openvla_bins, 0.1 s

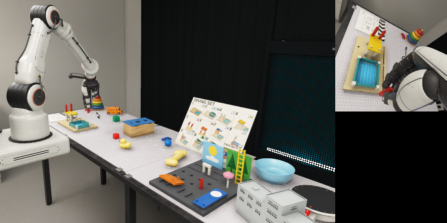R -506 -37 1736, 2 97 22, -34 -20 92, 3, tips 21 53 176, 34 79 178, 9 75 178, -14 59 83, -30 58 76. Base. Camera 587, 3 -97 -25

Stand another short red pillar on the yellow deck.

115 124 141 127 123 126 0 128 128 128 128 128 128 128 128 128 128 128 128 128 128 128 128 128 128
